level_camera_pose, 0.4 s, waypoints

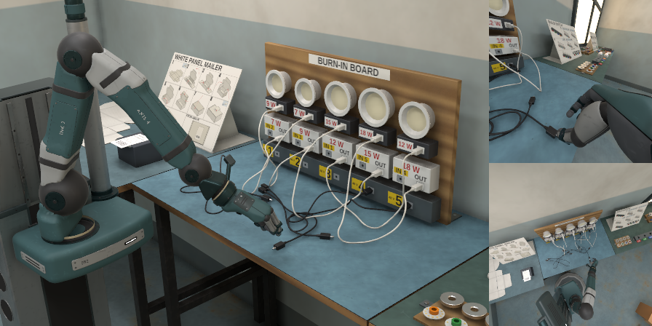R 25 735 1380, 36 85 39, 73 0 -68, 15, tips 16 26 124, 16 68 125, 6 44 74. Base. Camera 802, -2 38 93, 100 5 0
R506684595536585539573500432015t500500500i500500500m500500500 B500500500

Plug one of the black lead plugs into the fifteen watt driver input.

R511697601540581543573500432015m500500499
